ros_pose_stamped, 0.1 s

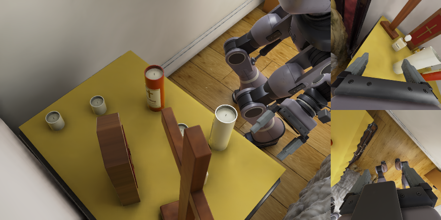R 450 27 221, 0 0 -100, 0 -100 0, 94. L 279 543 85, 76 48 -45, 65 -62 44, 94. Camera 575 897 823, -3 -55 -84, -100 8 -2
right_pose: {position: {x: 0.4503, y: 0.0269, z: 0.2208}, orientation: {x: -1.000, y: 0.000, z: 0.000, w: 0.000}}
right_gripper: {position: 0.0940}
left_pose: {position: {x: 0.2786, y: 0.5428, z: 0.0849}, orientation: {x: -0.729, y: -0.438, z: -0.525, w: 0.012}}
left_gripper: {position: 0.0940}

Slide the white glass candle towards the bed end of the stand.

left_pose: {position: {x: 0.2810, y: 0.5333, z: 0.0793}, orientation: {x: -0.756, y: -0.358, z: -0.547, w: 0.014}}
